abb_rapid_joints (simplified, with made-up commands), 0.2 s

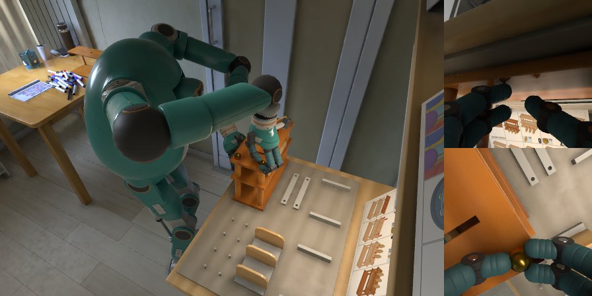R joints 113 89 -99 119 -72 79 -77, 382 -300 189, 1 1 -100, 58 -81 0, 10, tips 0 -14 128, 12 14 130, -12 13 130. L joints 74 20 -84 114 -164 62 160, 359 -185 43, 47 -64 -61, 80 59 0, 12, tips 0 15 145, 12 -14 147, -12 -14 147. Torso joints 483. Base. Camera 323 -867 753, -6 75 -66, 100 4 -5
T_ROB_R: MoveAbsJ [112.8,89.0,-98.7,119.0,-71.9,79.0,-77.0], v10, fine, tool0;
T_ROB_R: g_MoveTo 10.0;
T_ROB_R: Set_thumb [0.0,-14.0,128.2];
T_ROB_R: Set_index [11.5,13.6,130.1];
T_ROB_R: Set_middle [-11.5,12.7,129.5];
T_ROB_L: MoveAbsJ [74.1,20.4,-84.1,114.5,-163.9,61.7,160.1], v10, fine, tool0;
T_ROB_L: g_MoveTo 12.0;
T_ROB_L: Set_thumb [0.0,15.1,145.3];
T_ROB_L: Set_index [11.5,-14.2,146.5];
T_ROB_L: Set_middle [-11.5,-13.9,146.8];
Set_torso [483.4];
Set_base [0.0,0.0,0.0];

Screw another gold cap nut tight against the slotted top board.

T_ROB_R: MoveAbsJ [115.1,89.3,-100.9,119.2,-71.4,78.3,-46.7], v50, fine, tool0;
T_ROB_R: g_MoveTo 0.0;
T_ROB_R: Set_thumb [0.0,-8.2,124.8];
T_ROB_R: Set_index [11.5,7.6,127.1];
T_ROB_R: Set_middle [-11.5,7.7,127.5];
T_ROB_L: MoveAbsJ [74.2,20.2,-84.3,114.3,-163.9,62.0,160.0], v30, fine, tool0;
T_ROB_L: g_MoveTo 14.4;
T_ROB_L: Set_thumb [0.0,15.0,145.1];
T_ROB_L: Set_index [11.5,-17.8,148.4];
T_ROB_L: Set_middle [-11.5,-14.2,146.9];
Set_torso [482.2];
Set_base [-0.1,0.2,0.0];
